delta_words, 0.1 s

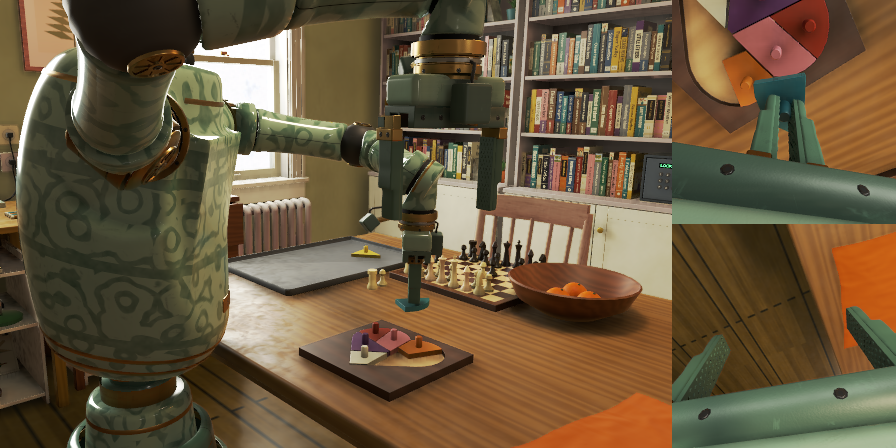R 105 91 567, 0 100 -1, 86 1 50, 110. L 140 324 981, 0 100 1, 10 -1 99, 10. Base. Camera 420, 0 20 98, 100 -1 0

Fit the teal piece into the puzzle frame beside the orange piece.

R right 0 tipaway 0 L right 13 down 7 near 51 tipnear 1 ccw 7 close 10 B500500500
